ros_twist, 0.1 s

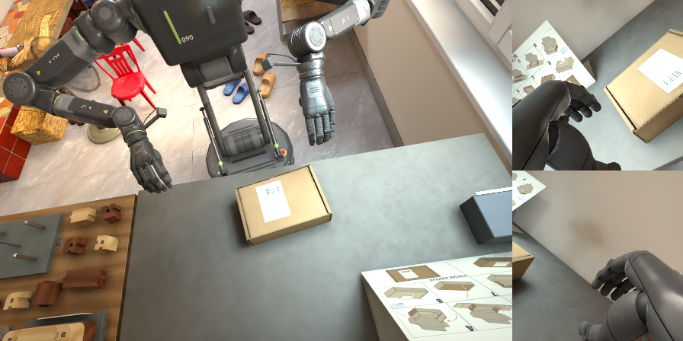R 458 -216 155, 61 18 -77, 75 16 64, 43, tips 15 18 124, 21 76 125, 4 76 125, -13 76 121, -27 78 109. L 461 215 188, 16 -3 -99, -98 15 -16, 70, tips 15 -4 124, 21 -89 125, 4 -90 126, -12 -90 122, -28 -92 108. Base. Camera 877 60 802, -49 -3 -87, 25 95 -17

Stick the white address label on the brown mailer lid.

right_twist: {linear: {x: -0.029, y: -0.132, z: 0.041}, angular: {x: -0.05, y: -0.02, z: -0.12}}
right_gripper: {position: 0.043}
right_thumb: {thumb_x: 0.000, thumb_y: 0.000, thumb_z: 0.000}
right_index: {index_x: 0.000, index_y: 0.000, index_z: 0.000}
right_middle: {middle_x: 0.000, middle_y: 0.000, middle_z: 0.000}
right_ring: {ring_x: 0.000, ring_y: 0.000, ring_z: 0.000}
right_little: {little_x: 0.000, little_y: 0.000, little_z: 0.000}
left_twist: {linear: {x: -0.006, y: 0.047, z: 0.017}, angular: {x: -0.02, y: -0.11, z: 0.00}}
left_gripper: {position: 0.069}
left_thumb: {thumb_x: 0.000, thumb_y: 0.000, thumb_z: 0.000}
left_index: {index_x: 0.000, index_y: 0.000, index_z: 0.000}
left_middle: {middle_x: 0.000, middle_y: 0.000, middle_z: 0.000}
left_ring: {ring_x: 0.000, ring_y: 0.000, ring_z: 0.000}
left_little: {little_x: 0.000, little_y: 0.000, little_z: 0.000}
cmd_vel: {linear: {x: 0.000, y: 0.000}, angular: {z: 0.00}}
